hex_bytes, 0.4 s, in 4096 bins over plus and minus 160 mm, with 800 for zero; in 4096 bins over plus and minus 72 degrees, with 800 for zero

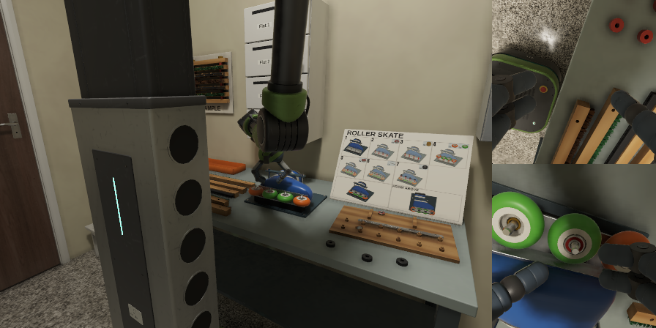R 83 330 947, -1 100 7, -98 -2 20, 39, tips 0 -29 131, 12 27 132, -12 27 132. L -423 262 1061, 0 100 0, 36 0 93, 65, tips 0 42 146, 12 -40 147, -12 -41 146. Base. Camera 426, -1 26 97, 100 3 0

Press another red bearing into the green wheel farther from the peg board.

81E85179972066AB216978007A486880085486480085A86C7FD7F97FC8008008007B7800800800800800800800800800800800800
